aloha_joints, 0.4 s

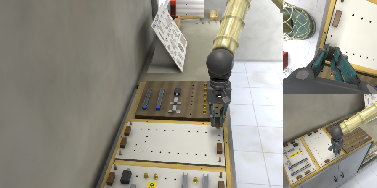R joints 140 31 48 121 -57 -63 -16, 592 -81 93, 0 -1 -100, 99 -14 0, 16. Torso joints 546. Base. Camera 770 837 777, 8 -85 -52, -100 -4 -9
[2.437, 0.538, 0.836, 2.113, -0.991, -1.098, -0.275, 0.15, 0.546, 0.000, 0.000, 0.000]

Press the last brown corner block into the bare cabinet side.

[2.401, 0.480, 0.851, 2.117, -1.011, -1.044, -0.224, 0.00, 0.547, 0.000, 0.000, 0.000]
